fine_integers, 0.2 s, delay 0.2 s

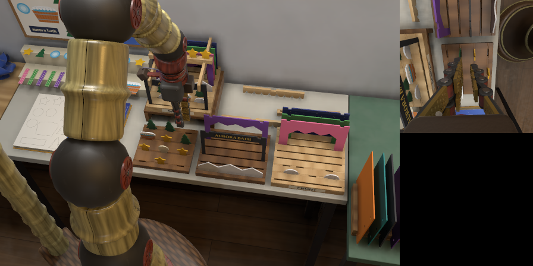R 426 267 162, 1 -1 -100, -83 -56 0, 13. Base. Camera -62 -368 1172, 39 45 -81, 70 -71 -6
42616,26713,16205,27700,-14781,179,1301,0,0,0

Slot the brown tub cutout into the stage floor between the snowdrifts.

38388,35447,12453,27763,-14814,38,1300,22,15,0
